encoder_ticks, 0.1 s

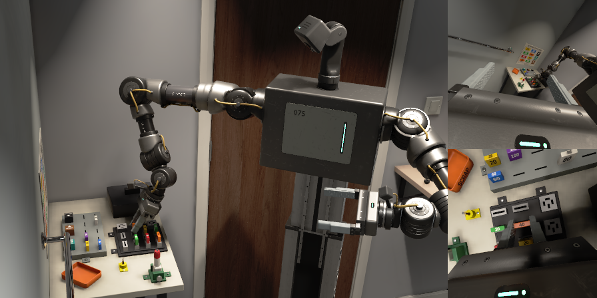R joints 15 92 -85 125 -2 -57 -38, 226 -583 63, 29 -41 -87, -81 -58 0, 30. L joints 51 39 -30 108 -53 24 -99, 524 95 452, 6 -100 -7, -97 -8 23, 110. Torso joints 915. Base. Camera 1714 219 1108, -87 -28 -40, -33 94 5
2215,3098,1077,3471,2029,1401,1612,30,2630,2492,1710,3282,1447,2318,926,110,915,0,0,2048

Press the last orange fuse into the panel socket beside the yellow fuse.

2209,3081,1073,3452,2048,1404,1599,0,2631,2491,1709,3281,1447,2317,926,110,915,0,0,2048
